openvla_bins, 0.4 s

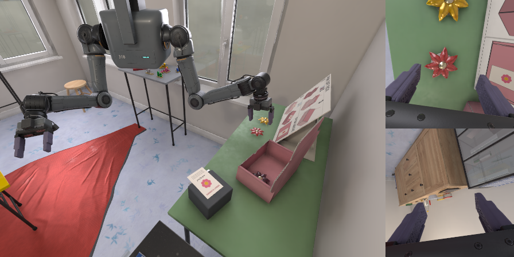R -587 84 644, 26 89 -37, 96 -21 16, 82. L 357 -45 921, 20 83 52, 74 22 -64, 94. Base. Camera 1420, -2 -79 -62

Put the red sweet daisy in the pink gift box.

146 109 158 137 90 116 222 128 128 128 128 128 128 255 128 128 128
